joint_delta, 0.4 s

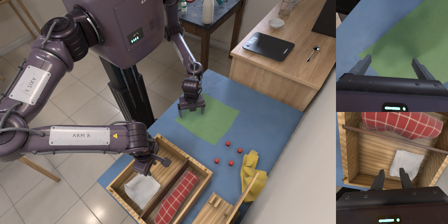R joints 80 65 -114 117 -63 -18 120, 346 -272 141, 0 -1 -100, 32 -95 0, 36. L joints -19 15 -26 107 -36 -82 23, 269 90 34, -1 0 -100, 68 73 0, 102. Torso joints 866. Base. Camera 648 -397 901, -45 39 -80, 75 65 -10

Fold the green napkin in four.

R507381488503490490464500 L461440608553418451397478 B500500500
